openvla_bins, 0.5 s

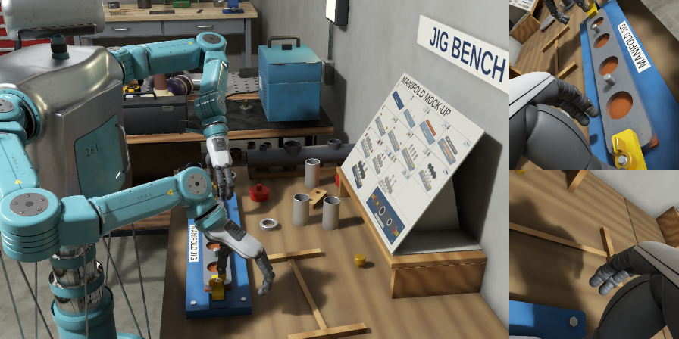R -21 221 1057, 0 90 44, 92 18 -36, 77, tips 19 -3 124, 21 89 125, 4 89 125. L -93 52 1414, 0 91 42, -38 -39 84, 75, tips 26 0 124, 21 -89 125, 4 -89 125. Base. Camera 713, -1 -90 -43

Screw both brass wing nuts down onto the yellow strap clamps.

128 128 128 128 128 128 162 126 131 127 128 128 128 128 128 128 130 129 126 128 128 128 161 128 123 128 128 128 128 128 128 128 128 128 128
